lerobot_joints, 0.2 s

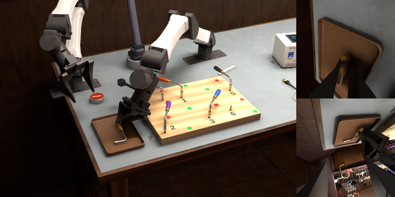R joints -30 -38 143 36 51 -30, 296 -332 116, 75 29 -60, -29 95 10, 75. L joints 52 60 46 39 75 56, 373 -232 22, 14 -59 -80, 6 81 -59, 20. Camera 1459 -621 877, -76 35 -55, 42 91 -1
{"right_j1.pos": -29.9, "right_j2.pos": -38.4, "right_j3.pos": 142.6, "right_j4.pos": 35.9, "right_j5.pos": 51.4, "right_j6.pos": -29.7, "right_grip.pos": 100, "left_j1.pos": 52.3, "left_j2.pos": 60.5, "left_j3.pos": 45.6, "left_j4.pos": 39.3, "left_j5.pos": 75.5, "left_j6.pos": 56.2, "left_grip.pos": 27}

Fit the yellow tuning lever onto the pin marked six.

{"right_j1.pos": -29.9, "right_j2.pos": -38.4, "right_j3.pos": 142.6, "right_j4.pos": 35.9, "right_j5.pos": 51.4, "right_j6.pos": -29.7, "right_grip.pos": 100, "left_j1.pos": 52.3, "left_j2.pos": 60.5, "left_j3.pos": 45.7, "left_j4.pos": 38.7, "left_j5.pos": 75.4, "left_j6.pos": 56.5, "left_grip.pos": 6}
